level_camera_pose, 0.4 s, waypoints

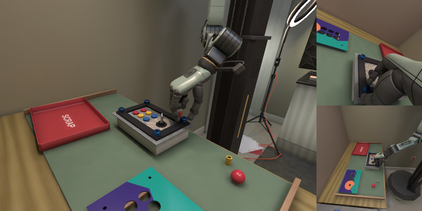R 93 272 521, 0 100 0, -98 0 -21, 13, tips 19 34 148, 20 80 150, 8 52 89, -13 48 79. Base. Camera 1166, 1 41 91, 100 -3 0
R523568380500600500402500479013t500500500i500500500m500500500r500500500 B500500500

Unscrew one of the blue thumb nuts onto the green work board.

R523568380500600500409500542013r500501500
